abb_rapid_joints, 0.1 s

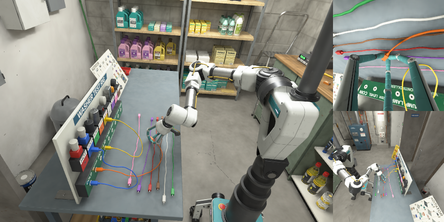R joints 82 40 -109 125 39 -91 38, 568 -150 17, 45 -24 -86, 54 84 5, 5, tips 0 -20 197, 3 1 199, -4 1 199. Torso joints 297. Base. Camera 395 642 783, 10 -81 -57, -99 -16 6
MoveAbsJ [82.1,39.7,-109.0,125.5,39.0,-90.7,37.9], vmax, fine, tool0;
g_MoveTo 5.4;
Set_thumb [0.0,-20.1,197.4];
Set_index [3.2,1.3,199.4];
Set_middle [-3.7,0.7,199.3];
Set_torso [297.5];
Set_base [0.0,0.0,0.0];

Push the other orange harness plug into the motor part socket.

MoveAbsJ [82.4,40.0,-108.8,126.0,39.3,-90.8,37.6], vmax, fine, tool0;
g_MoveTo 44.2;
Set_thumb [0.0,9.2,186.4];
Set_index [-36.9,-21.1,172.6];
Set_middle [37.1,-21.8,172.5];
Set_base [0.0,0.1,0.0];
